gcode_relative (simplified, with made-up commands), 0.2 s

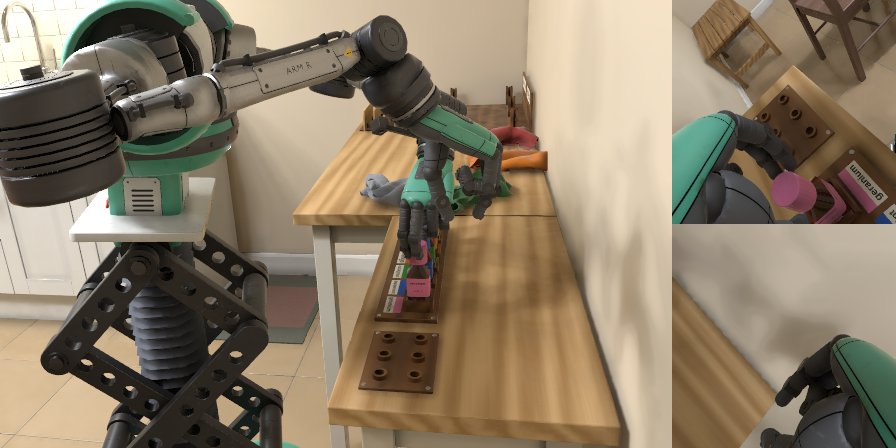R 404 -330 253, 0 1 -100, 100 0 0, 11, tips 15 29 124, 15 65 126, 6 44 74, -10 40 66, -21 39 60. L 397 -101 116, 0 1 -100, 46 89 1, 37, tips 15 -21 124, 24 -73 125, 6 -73 125, -10 -40 66, -22 -40 59. Camera 199 -1050 524, 7 93 -35, 99 -10 -7

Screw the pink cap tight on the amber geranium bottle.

T1 G91 G1 X0.0 Y0.0 Z0.0 A0.0 B0.0 C0.0 S10.1
T2 G91 G1 X0.0 Y0.0 Z0.0 A0.2 B0.0 C20.0 S36.9
